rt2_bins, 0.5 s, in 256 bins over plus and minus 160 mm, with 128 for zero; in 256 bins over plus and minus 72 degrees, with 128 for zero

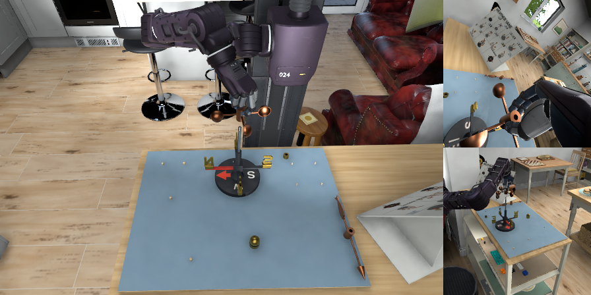R 451 -209 295, 0 0 -100, 72 70 0, 14, tips 12 24 104, 20 49 106, 5 51 105, -9 36 47, -18 35 42. Base. Camera 957 -263 721, -67 0 -74, 2 100 -1

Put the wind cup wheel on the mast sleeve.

0 127 127 111 129 127 128 255 128 128 128 128 128 128 128 128 128 128 128 128 128 128 128 128 128 128
